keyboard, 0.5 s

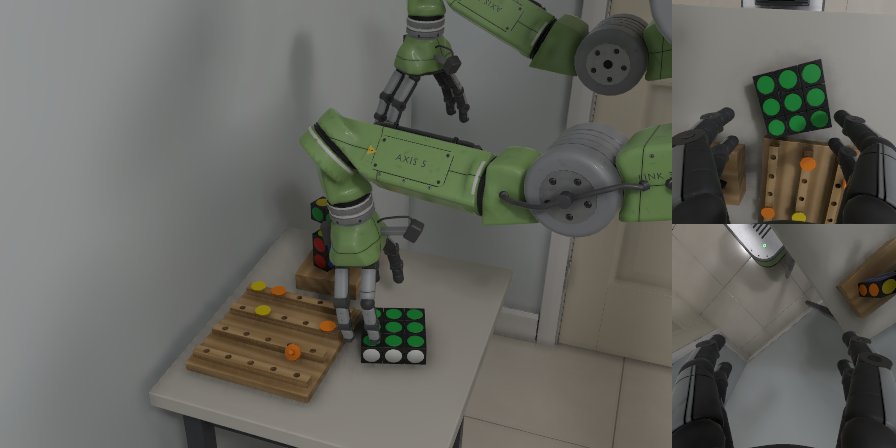R 132 552 1240, 0 100 0, -88 0 -48, 126, tips 18 -74 147, 18 74 147, -18 74 147, -18 -74 147. L 39 680 906, 19 98 2, -31 8 -95, 112, tips 19 64 147, 18 -64 147, -18 -64 147, -18 64 147. Base. Camera 1518, -1 52 86, 100 2 0

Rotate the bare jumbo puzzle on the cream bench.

L> a1 s12 k4 q11 l3
